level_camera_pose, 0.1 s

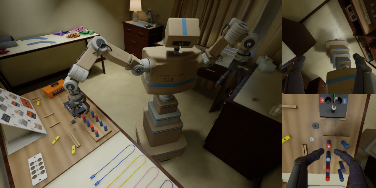R -348 650 581, 0 100 0, 71 0 70, 25, tips 0 -21 146, 0 20 147. L 507 443 643, 0 100 0, -97 0 -25, 126, tips 0 75 146, 0 -74 147. Base. Camera 1556, 1 64 77, 100 -2 0
R413663395500600500571500570025t500500500i500500500 L627611411500600500403500475126t500500500i500500500 B500500500

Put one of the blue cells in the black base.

Ri500501500
